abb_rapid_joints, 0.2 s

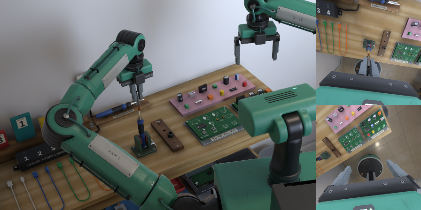R joints 135 17 -108 76 -49 98 -125, 574 -62 335, 0 0 -100, 0 -100 0, 110. L joints 138 50 -120 93 119 -97 58, 568 337 245, 0 0 -100, 36 -93 0, 10. Torso joints 447. Base. Camera -838 337 1283, 79 -4 -61, -11 -99 -8
T_ROB_R: MoveAbsJ [134.9,17.5,-107.7,76.0,-48.5,98.5,-125.1], vmax, fine, tool0;
T_ROB_R: g_MoveTo 110.0;
T_ROB_L: MoveAbsJ [137.6,49.6,-120.3,93.1,119.0,-96.6,58.1], vmax, fine, tool0;
T_ROB_L: g_MoveTo 9.9;
Set_torso [447.4];
Set_base [0.0,0.0,0.0];

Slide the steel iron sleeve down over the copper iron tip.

T_ROB_L: MoveAbsJ [137.6,49.6,-120.2,93.0,119.3,-97.0,58.0], vmax, fine, tool0;
T_ROB_L: g_MoveTo 7.3;
Set_base [-0.1,-0.1,0.0];
